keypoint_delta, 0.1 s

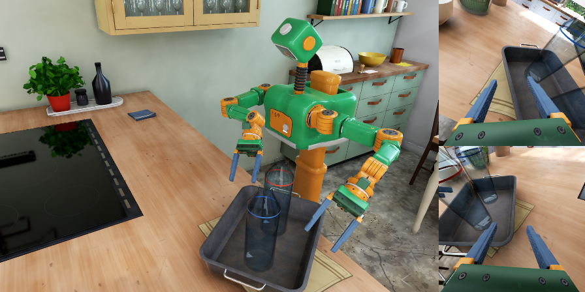R 85 568 856, -23 58 -78, -89 20 41, 66. L 268 569 593, -64 59 -49, -75 -37 55, 67. Camera 669, 1 47 89, 100 -1 0

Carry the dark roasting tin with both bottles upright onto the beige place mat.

R508469525509498497491502505 L522469513494497507507505498
